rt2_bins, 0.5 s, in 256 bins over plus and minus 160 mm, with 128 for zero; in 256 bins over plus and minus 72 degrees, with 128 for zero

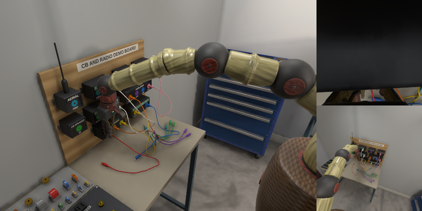R 844 278 114, 19 -5 -98, 13 -99 8, 11. Camera 159 736 743, 55 -66 -52, -77 -64 1

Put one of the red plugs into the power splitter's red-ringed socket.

0 117 126 123 127 132 128 254
